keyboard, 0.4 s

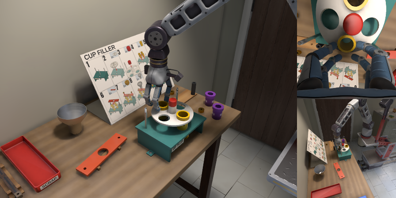R 32 519 779, 1 100 0, -51 0 -86, 46, tips 18 -30 147, 18 32 147, -18 20 145, -18 -20 145. Base. Camera 657, 0 55 84, 100 1 0

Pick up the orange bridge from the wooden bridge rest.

> z7 thumb 0 -1 0 index 0 1 0 middle 0 10 1 ring 0 -10 1
